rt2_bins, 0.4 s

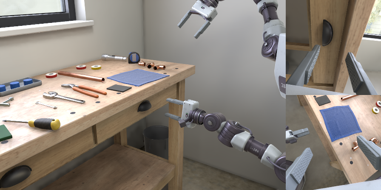R 416 -387 381, 67 4 -74, 44 -82 36, 104. L 553 -227 67, 66 -75 3, -13 -7 99, 58. Camera 813 847 523, -13 -93 -34, -99 15 -3

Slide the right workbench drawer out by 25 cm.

0 128 128 128 128 128 128 0 137 115 120 122 140 134 114
